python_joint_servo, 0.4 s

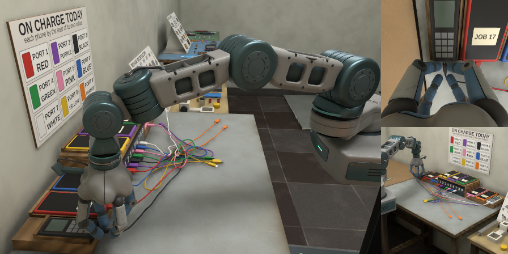R joints -49 22 70 42 3 65 157, 667 365 50, 6 1 -100, -67 -74 -5, 23, tips 0 -23 159, 21 0 158, 0 19 157, -19 0 157. Torso joints 597. Base. Camera 432 862 530, 11 -90 -42, -99 -12 0
arm.servo_j([-0.854, 0.389, 1.219, 0.736, 0.049, 1.128, 2.734])
arm.gripper.move(0.023)
arm.move_thumb(0.000, -0.023, 0.159)
arm.move_index(0.021, 0.000, 0.158)
arm.move_middle(0.000, 0.019, 0.157)
arm.move_ring(-0.019, 0.000, 0.157)
torso.move(0.597)
base.move(0.000, 0.000, 0.000)

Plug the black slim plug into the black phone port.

arm.servo_j([-0.869, 0.406, 1.205, 0.761, 0.051, 1.112, 2.730])
arm.gripper.move(0.019)
arm.move_thumb(0.000, -0.020, 0.158)
arm.move_index(0.019, 0.000, 0.157)
arm.move_middle(0.000, 0.019, 0.158)
